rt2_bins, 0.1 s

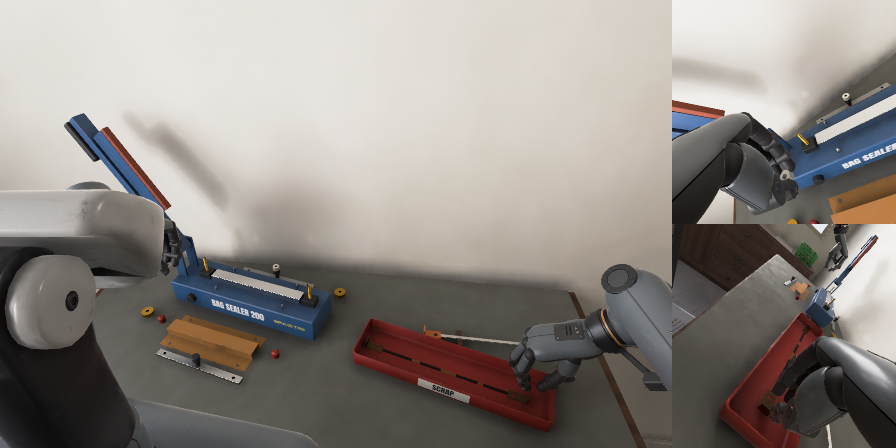R 442 -412 62, 2 6 -100, 12 99 6, 8, tips 17 35 123, 25 59 124, 6 59 124, -13 40 65. L 499 282 162, 3 0 -100, -100 -6 -3, 8, tips 17 -34 123, 25 -59 125, 6 -59 124, -13 -41 61. Camera -59 -194 673, 82 19 -55, 22 -98 -2

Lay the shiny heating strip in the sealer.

0 128 128 134 128 128 128 234 128 128 128 128 128 128 128 128 128 128 128 129 128 128 128 128 128 128 255 128 128 128 128 128 128 128 128 128 128 128 128
